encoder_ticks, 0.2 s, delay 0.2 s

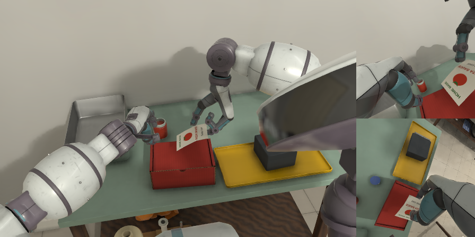R joints 105 24 -74 88 89 -96 168, 751 67 222, 6 70 -71, -29 -67 -69, 14, tips 22 38 152, 22 90 154, 9 55 89. L joints 78 60 -59 112 30 -40 61, 805 224 182, 39 -27 -88, -90 9 -42, 40, tips 22 -27 154, 30 -88 154, 6 -88 155. Torso joints 445. Base. Camera -79 212 883, 80 -7 -60, -14 -99 -7
3241,2317,1212,3051,3065,952,3964,14,22,38,152,22,90,154,9,55,89,2932,2731,1372,3320,2391,1589,2744,40,22,-27,154,30,-88,154,6,-88,155,445,0,0,2048

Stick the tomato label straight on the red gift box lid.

3241,2277,1202,3005,3060,982,3953,3,22,46,151,23,82,153,9,55,83,2933,2731,1372,3320,2392,1590,2744,41,22,-28,154,30,-87,154,6,-88,155,444,0,0,2048
